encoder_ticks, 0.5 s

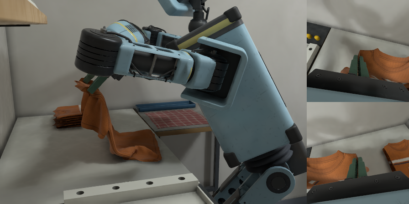R joints 131 21 -91 110 -118 68 -112, 544 36 1042, 61 35 -71, 49 -87 -1, 4. L joints 135 47 -88 142 68 -112 116, 435 235 1048, 62 32 -71, 47 -88 1, 4. Torso joints 385. Base. Camera -1 1210 1251, 23 -95 -23, -97 -23 -1
3540,2289,1015,3302,703,2825,770,4,3583,2583,1051,3667,2827,769,3364,4,385,0,0,2048

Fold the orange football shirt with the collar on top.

3544,2295,1016,3319,701,2836,781,0,3584,2577,1056,3679,2841,756,3382,0,385,8,3,2048
